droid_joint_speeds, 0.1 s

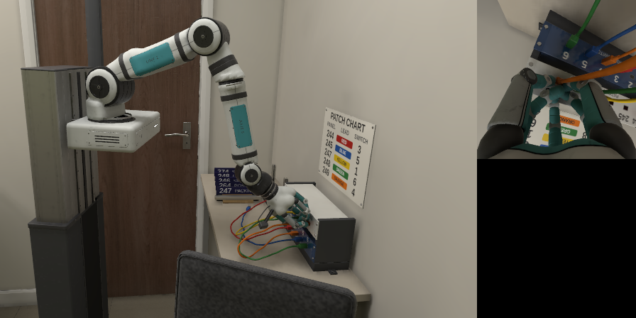R joints 12 58 108 -30 -39 -52, 697 -60 150, 77 15 -63, 14 91 38, 7, tips 0 -16 143, 14 7 141, 2 12 141, -7 2 139, 6 0 129. Torso joints 868. Base. Camera 500 -1167 651, -2 96 -27, 100 4 5

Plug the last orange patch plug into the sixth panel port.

[0.00, 0.00, 0.00, 0.00, 0.00, 0.00, 0.71, 0.000, -0.037, 0.006, 0.031, -0.029, 0.001, 0.000, 0.000, 0.000, -0.010, -0.003, -0.001, -0.069, -0.006, 0.014, 0.000, 0.000, 0.000, 0.00]
